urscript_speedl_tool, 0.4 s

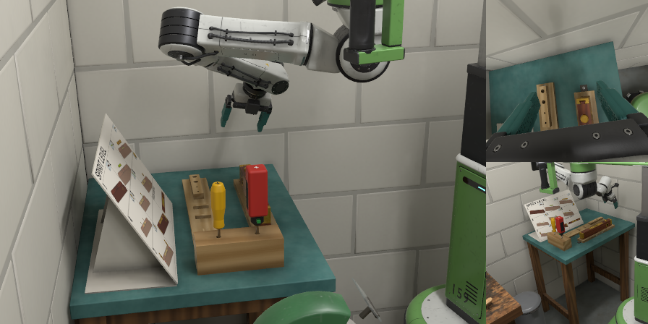R -17 567 1814, -28 86 42, 96 22 19, 94. Base. Camera 1549, -1 35 94, 100 3 0

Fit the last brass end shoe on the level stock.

speedl(in_tool([0.003, 0.000, -0.003, 0.00, 0.02, -0.01]), a=5)
rq_move(0)
set_base([0.000, 0.000, 0.000])
